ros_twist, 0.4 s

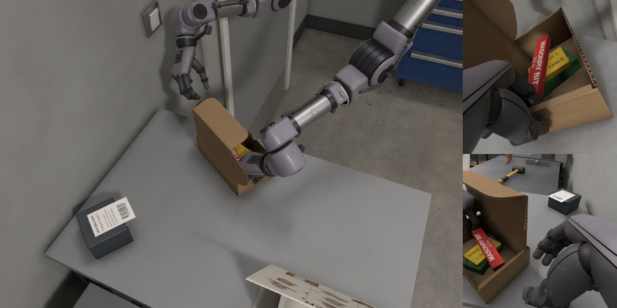R 540 -191 163, -18 47 -86, 94 35 0, 40, tips 15 19 124, 23 74 125, 5 74 126, -11 40 66, -27 38 60. L 567 112 48, 3 -5 -100, -26 96 -6, 3, tips 11 -37 124, 21 -53 125, 5 -58 123, -12 -43 56, -28 -40 51. Base. Camera 977 648 1012, -33 -53 -78, -81 59 -5

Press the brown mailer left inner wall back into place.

right_twist: {linear: {x: -0.051, y: -0.030, z: 0.003}, angular: {x: -0.10, y: -0.20, z: 0.24}}
right_gripper: {position: 0.033}
right_thumb: {thumb_x: 0.000, thumb_y: 0.012, thumb_z: 0.000}
right_index: {index_x: 0.000, index_y: -0.013, index_z: 0.000}
right_middle: {middle_x: 0.000, middle_y: -0.012, middle_z: 0.001}
right_ring: {ring_x: 0.000, ring_y: 0.000, ring_z: 0.000}
right_little: {little_x: 0.000, little_y: 0.000, little_z: 0.000}
left_twist: {linear: {x: -0.001, y: 0.001, z: 0.001}, angular: {x: 0.00, y: 0.00, z: 0.00}}
left_gripper: {position: 0.000}
left_thumb: {thumb_x: 0.002, thumb_y: -0.008, thumb_z: -0.008}
left_index: {index_x: 0.000, index_y: 0.003, index_z: -0.004}
left_middle: {middle_x: 0.000, middle_y: 0.002, middle_z: -0.002}
left_ring: {ring_x: 0.000, ring_y: 0.000, ring_z: 0.000}
left_little: {little_x: 0.000, little_y: 0.000, little_z: 0.000}
cmd_vel: {linear: {x: 0.000, y: 0.000}, angular: {z: 0.000}}
